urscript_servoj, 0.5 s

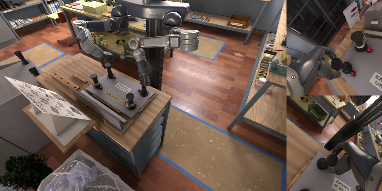R joints 33 94 -90 84 126 -112 -120, 384 -154 999, 0 0 -100, -100 5 0, 50, tips 15 14 125, 24 79 126, 6 78 126, -10 41 66, -22 39 60. L joints 33 106 -94 113 77 -107 134, 430 179 1000, 0 0 -100, -54 -84 0, 50, tips 15 -14 124, 24 -79 126, 7 -79 125, -10 -40 66, -21 -39 59. Torso joints 561. Base. Camera 1001 509 1605, -57 -34 -75, -48 88 -4
servoj([0.5725, 1.6489, -1.5638, 1.4591, 2.1932, -1.9499, -2.0949]) # right
rq_move(123) # right
set_thumb([0.015, 0.014, 0.125]) # right
set_index([0.024, 0.079, 0.126]) # right
set_middle([0.006, 0.078, 0.126]) # right
set_ring([-0.010, 0.041, 0.066]) # right
set_little([-0.022, 0.039, 0.060]) # right
servoj([0.5744, 1.8461, -1.6484, 1.9679, 1.3396, -1.8605, 2.3387]) # left
rq_move(122) # left
set_thumb([0.015, -0.014, 0.124]) # left
set_index([0.024, -0.079, 0.126]) # left
set_middle([0.007, -0.079, 0.125]) # left
set_ring([-0.010, -0.040, 0.066]) # left
set_little([-0.021, -0.039, 0.059]) # left
set_torso([0.561])
set_base([0.000, 0.000, 0.0000])

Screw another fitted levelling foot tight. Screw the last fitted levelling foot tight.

servoj([0.6776, 1.7102, -1.6263, 1.4961, 2.3137, -1.7538, -1.8972]) # right
rq_move(177) # right
set_thumb([0.015, 0.020, 0.124]) # right
set_index([0.024, 0.072, 0.126]) # right
set_middle([0.006, 0.072, 0.125]) # right
set_little([-0.021, 0.039, 0.059]) # right
servoj([0.7005, 1.8092, -1.5986, 2.0861, 1.1919, -1.7378, 2.0452]) # left
rq_move(180) # left
set_thumb([0.015, -0.018, 0.124]) # left
set_index([0.024, -0.073, 0.126]) # left
set_middle([0.007, -0.071, 0.125]) # left
